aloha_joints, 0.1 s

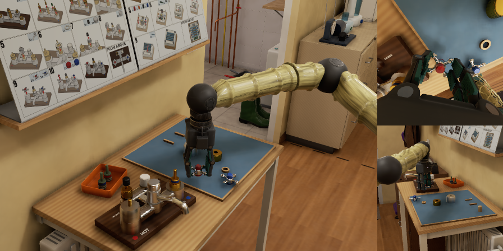R joints 116 48 71 96 107 89 -65, 779 -267 73, 0 1 -100, -94 -35 0, 49. Torso joints 461. Base. Camera 577 797 781, 19 -87 -46, -97 -23 3
[2.023, 0.830, 1.238, 1.669, 1.871, 1.547, -1.140, 0.44, 0.461, 0.000, 0.000, 0.000]

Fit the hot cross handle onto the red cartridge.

[2.044, 0.776, 1.278, 1.610, 1.904, 1.603, -1.136, 0.35, 0.461, 0.000, 0.000, 0.000]
